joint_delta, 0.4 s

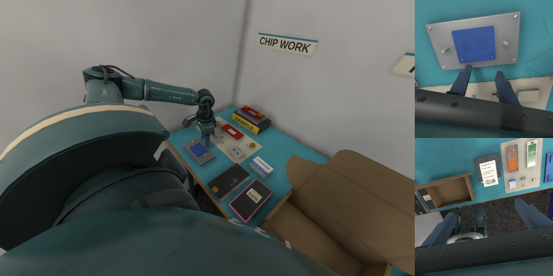R joints 156 47 -126 100 -47 102 -137, 372 -256 406, 0 0 -100, 0 -100 0, 110. L joints 98 86 -115 110 -95 74 4, 359 435 43, -1 -1 -100, 35 94 -1, 45. Torso joints 368. Base. Head 52 44. Camera 80 65 499, 45 57 -69, 79 -62 0

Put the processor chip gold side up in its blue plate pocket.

R499502499504498497501500 L475431522396533483068477 T503 B500500500 E499500
